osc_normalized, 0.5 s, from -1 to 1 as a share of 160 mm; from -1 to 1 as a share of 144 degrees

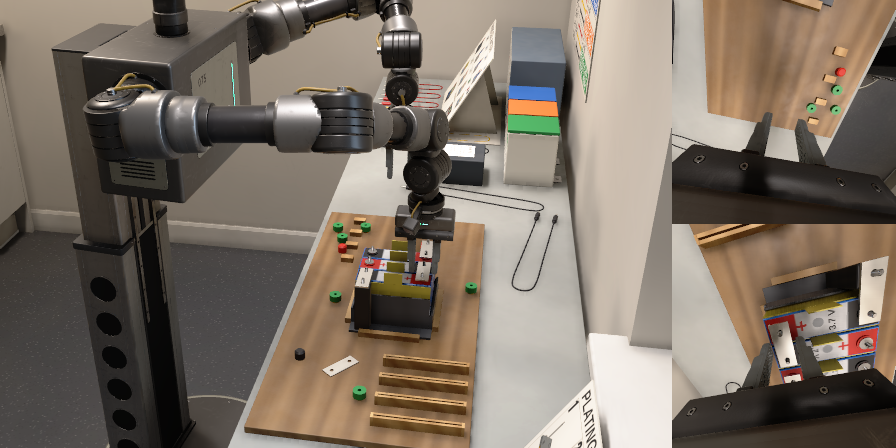R 555 -20 136, 0 1 -100, -99 -10 0, 33. L 439 284 185, 0 0 -100, -99 -11 0, 33. Base. Camera 798 -1446 1009, -25 84 -48, 96 28 -1

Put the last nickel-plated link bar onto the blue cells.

[-0.217, -0.394, 0.225, 0.000, 0.000, -0.093, 0.29, 0.000, 0.000, 0.000, 0.000, 0.000, 0.000, 0.40, 0.000, 0.000, 0.000]
